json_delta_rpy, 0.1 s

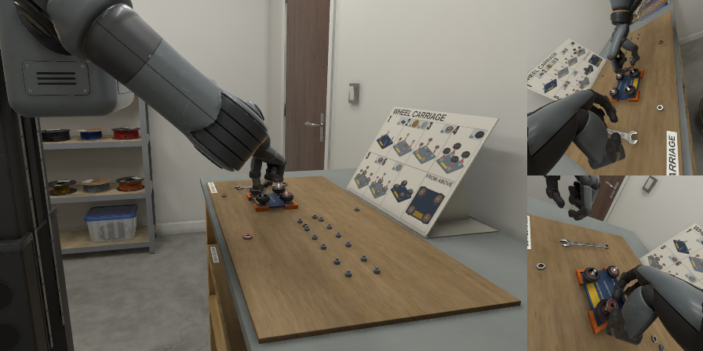R 441 157 962, -4 2 -100, 76 65 -2, 7, tips 17 29 108, 25 60 109, 6 45 64, -14 43 56. L 390 376 999, 0 0 -100, -70 72 0, 8, tips 18 -29 108, 25 -64 109, 6 -44 75, -13 -40 67. Base. Camera 243 -835 1243, 19 95 -23, 98 -19 0

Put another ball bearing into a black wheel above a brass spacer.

{"right": {"position": {"x": 0.2, "y": 0.4, "z": -1.3}, "grip": 0.00}}
